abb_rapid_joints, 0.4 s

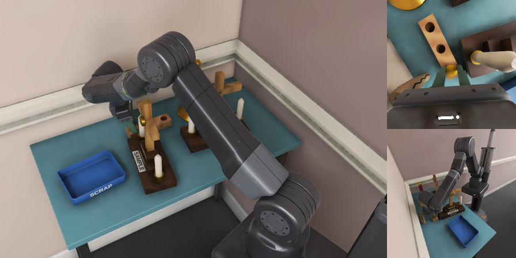R joints -7 62 59 -12 70 139, 674 -33 44, -16 -21 -97, -79 61 0, 28. Torso joints 449. Camera -128 536 971, 49 -53 -70, -72 -70 3
MoveAbsJ [-6.8,61.6,59.4,-11.5,69.8,139.3], vmax, fine, tool0;
g_MoveTo 28.3;
Set_torso [449.2];

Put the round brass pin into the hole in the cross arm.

MoveAbsJ [-6.2,58.6,59.7,-9.8,70.9,137.6], vmax, fine, tool0;
g_MoveTo 19.8;
